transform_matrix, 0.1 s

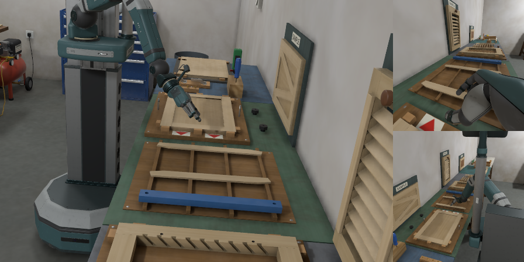R 514 546 91, -6 68 -73, 100 9 0, 26, tips 15 18 124, 15 75 125, 6 44 74. Base. Camera 2044 544 643, -93 0 -37, -3 100 8
matrix: -0.061 0.996 -0.061 0.514 0.725 0.086 0.683 0.546 0.686 -0.002 -0.728 0.091; gripper: 0.026; thumb: 0.015 0.018 0.124; index: 0.015 0.075 0.125; middle: 0.006 0.044 0.074
base: 0.000 0.000 0.000

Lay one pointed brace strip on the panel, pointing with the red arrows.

matrix: -0.040 0.998 -0.043 0.554 0.719 0.058 0.693 0.566 0.694 -0.003 -0.720 0.089; gripper: 0.028; thumb: 0.015 0.017 0.124; index: 0.015 0.076 0.125; middle: 0.006 0.044 0.075
